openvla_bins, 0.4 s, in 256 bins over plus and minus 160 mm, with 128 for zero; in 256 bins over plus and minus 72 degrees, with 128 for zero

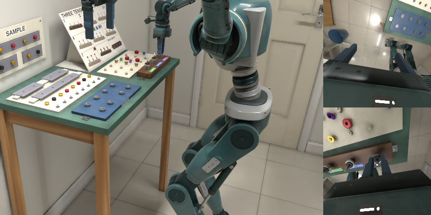R -5 -277 1741, -5 89 45, 35 -41 84, 20. L -168 -216 978, -5 89 45, 32 -42 85, 110. Base. Camera 1466, 5 -89 -45

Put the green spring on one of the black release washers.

128 128 128 128 128 128 72 128 128 128 128 128 128 255 128 128 128
